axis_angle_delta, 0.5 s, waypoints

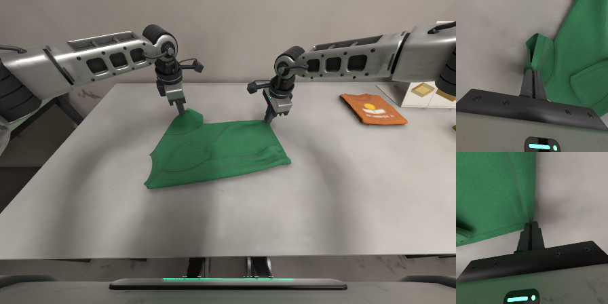R 566 -150 35, 17 4 -99, 96 22 17, 4. L 567 165 74, 15 3 -99, -94 -29 -15, 2. Base. Head 0 52. Camera 116 0 402, 62 0 -78, 0 -100 0

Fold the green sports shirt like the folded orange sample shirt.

right position: -2.2 -0.6 0.6; rotation: 0.23 -0.97 0.00 9.8; gripper: 0.2
left position: -7.8 -1.7 2.1; rotation: 0.24 -0.97 -0.01 8.4; gripper: 0.5
base: 0.0 0.0 0.0
head: 0.1 0.0
